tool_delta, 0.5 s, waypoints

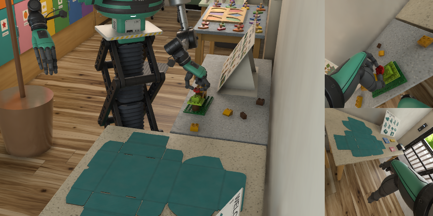R -412 577 1536, 0 100 0, 44 0 -90, 96, tips 15 -12 123, 21 106 124, 4 106 125, -13 107 122, -28 104 102. L 162 749 1714, 6 99 13, -95 2 30, 15, tips 17 -26 106, 17 -67 108, 6 -45 63, -10 -42 56, -22 -41 51. Base. Camera 843, 1 44 90, 100 -2 0

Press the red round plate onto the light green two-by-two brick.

R500500501500500500500 L504502511508504501485t500492496i502509496m500501500r500501501l501501501 B500500500
